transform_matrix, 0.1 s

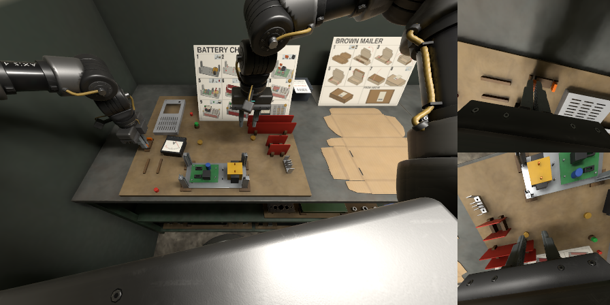R 488 -150 167, 0 0 -100, 18 98 0, 33. L 564 243 51, 0 -1 -100, 98 -19 0, 5. Base. Head -11 55. Camera 122 -13 544, 56 -11 -82, -19 -98 0
right matrix: -0.983 0.185 0.002 0.488 0.185 0.983 0.002 -0.150 -0.002 0.002 -1.000 0.167; gripper: 0.033
left matrix: 0.193 0.981 0.001 0.564 0.981 -0.193 -0.005 0.243 -0.005 0.002 -1.000 0.051; gripper: 0.005
base: 0.000 0.000 0.000
head: -0.192 0.960

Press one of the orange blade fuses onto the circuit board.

right matrix: -0.983 0.185 0.004 0.488 0.185 0.983 0.002 -0.150 -0.003 0.003 -1.000 0.168
left matrix: 0.192 0.981 0.001 0.550 0.981 -0.192 -0.004 0.234 -0.004 0.001 -1.000 0.096; gripper: 0.000
